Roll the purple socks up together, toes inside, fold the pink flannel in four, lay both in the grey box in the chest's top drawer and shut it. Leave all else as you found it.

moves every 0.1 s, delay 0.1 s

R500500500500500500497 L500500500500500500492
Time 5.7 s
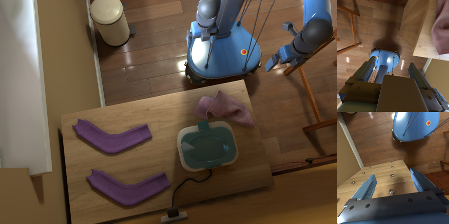C577 R539741388500600500598500518094e561700463 L611716348500600500402500482094e641681419

R501496499499496501500 L499495502495500500500
R502490496497489503489 L497486505488500499471
R504481492494477508500 L495478513481501496500
R506471488492464513492 L492473521475502493462
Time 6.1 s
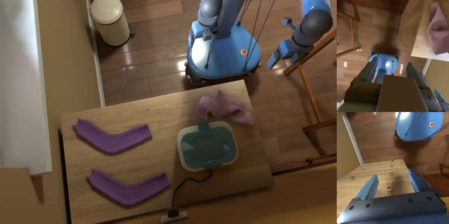C577 R539737386494600495593507536083e560700465 L610710351502599483401500483067e641686426

R508466485491456516500 L490484526470502493500
R509465483492452519491 L490504527467504494484
R510468481493451522500 L492515522471505496500
R511472480494451524491 L494516514480504499500
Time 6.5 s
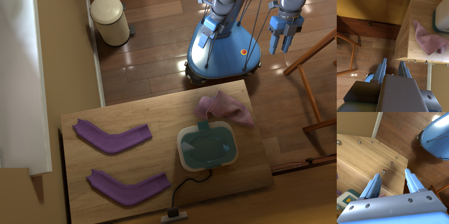C577 R543722379477593472542535584066e557699468 L605709362508581441401501488036e647697451

R511478480495451526500 L496512507489502500500
R511482480496452528492
R511486480496454531500
R511490481495455533492
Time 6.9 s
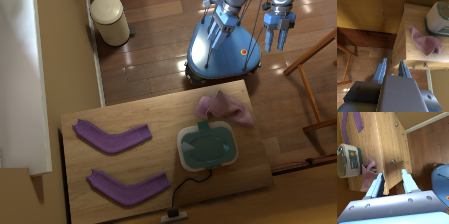C577 R548714370469579447460540582049e553698474 L605712363507574434401500490036e651699457

R511494482495456534500
R512497483495459535497
R511499486496468530500
R508499491497479521500
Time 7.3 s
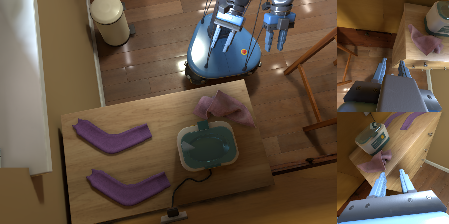C577 R553712362473560424409509540038e549695482 L604712364507575434401500490036e650699457

R504500495498489511500
hold
R500501500500499500500
R500500500500500500500
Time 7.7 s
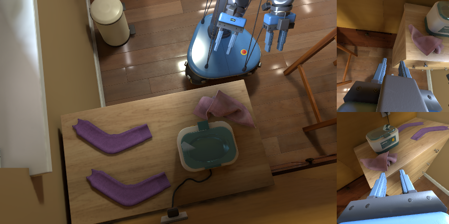C577 R554712361475556421405500530038e549695483 L604712363507575434401500490036e650699457

R500500500
hold
B500498500
B502494500
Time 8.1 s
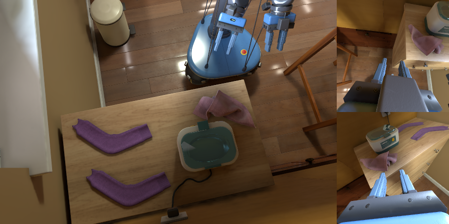C577 R554712361475556421405500530038e549695483 L604712363507575434401500490036e650699457

B503487500
B505480501
B506474501
R496501499 B508468500
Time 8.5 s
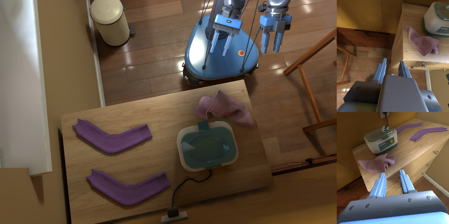C577 R548712358475556421405500530038e541695480 L598712360507575434401500490036e643699454

B509462500
B511458501
B512454502
B512449501
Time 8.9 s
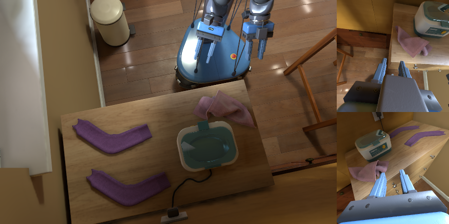C577 R530712350475556421405500530038e524695472 L580712352507575434401500490036e626699446

B513445501
B514442501
B515440501
B515438501
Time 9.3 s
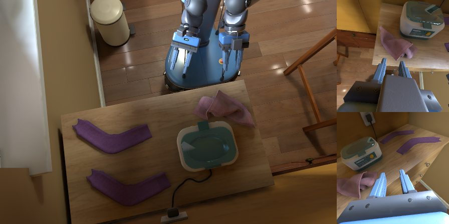C577 R506712339475556421404500529038e500695461 L556712342507575434401500489036e602699435

B516436502
B516435502
B516436501
B515437501
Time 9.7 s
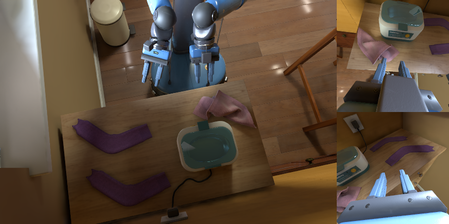C577 R483712328476556421404500529038e480695452 L533712331507575434401500489036e582699426

B515437501
B515439501
B514442501
B513445502
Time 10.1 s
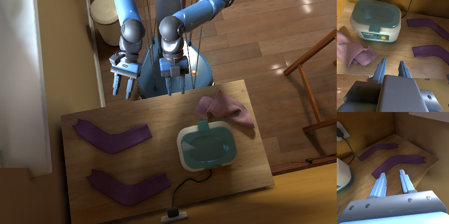C577 R455712315476556421404500529038e448695437 L505712318508575434401500488036e550699412

B513448502
B512452501
B511457500
B509463501
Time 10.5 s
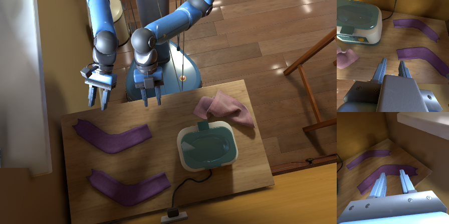C577 R435712305476556421404500528038e428695427 L485712308508575434401500488036e529699403

B508469501
B506474501
B505480500
B503486500
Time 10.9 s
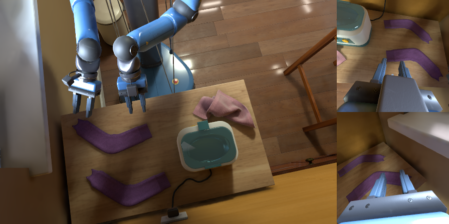C577 R424712300477556420404500528038e416695422 L474712303508575434401500488036e518699398

B502492500
hold
hold
hold
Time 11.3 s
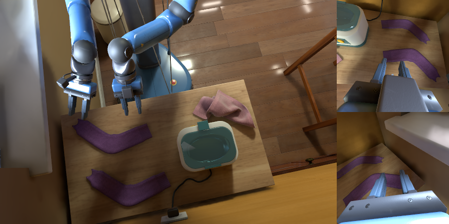C577 R422712299477556420404500528038e415695421 L472712302508575434401500488036e517699397

hold
hold
hold
hold
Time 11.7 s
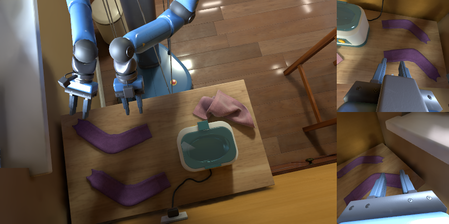C577 R423712299477556420404500528038e415695421 L473712302508575434401500488036e517699397

hold
hold
hold
R499505499 L501505496
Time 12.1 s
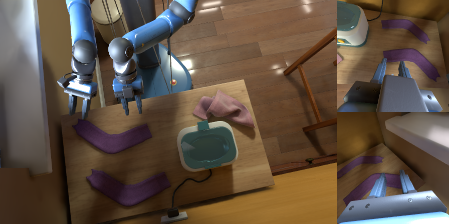C577 R422712299477556420404500528038e414695421 L473712302508575434401500488036e516699397

R496512497 L501512490
R493522494 L503521482
R492530491 L504529476
R491534490 L505535472
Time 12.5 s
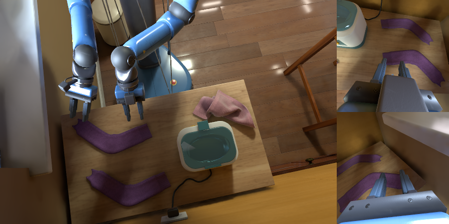C577 R420721297477556420404500528038e417695421 L474721295508575434401500488036e516698395

R491536490 L505537471
R492536492 L504536476499501500500
R494534495 L503534484
R497527498 L502527492
